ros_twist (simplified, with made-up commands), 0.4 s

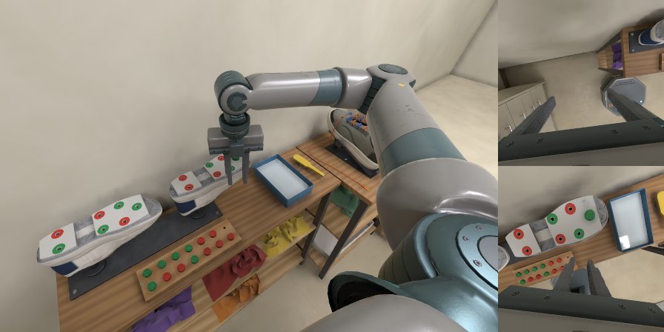R 499 -255 187, 1 0 -100, -44 -90 0, 31. L 426 533 295, 0 0 -100, 0 -100 0, 128. Base. Head -33 44. Camera 122 -45 650, 60 -40 -69, -55 -83 0

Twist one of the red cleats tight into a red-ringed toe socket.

right_twist: {linear: {x: -0.077, y: 0.092, z: -0.178}, angular: {x: 0.01, y: 0.00, z: 1.07}}
right_gripper: {position: 0.031}
left_twist: {linear: {x: 0.000, y: 0.001, z: -0.001}, angular: {x: 0.00, y: 0.00, z: 0.00}}
left_gripper: {position: 0.128}
cmd_vel: {linear: {x: 0.000, y: 0.000}, angular: {z: 0.000}}
head: {pan: 0.00, tilt: 0.00}
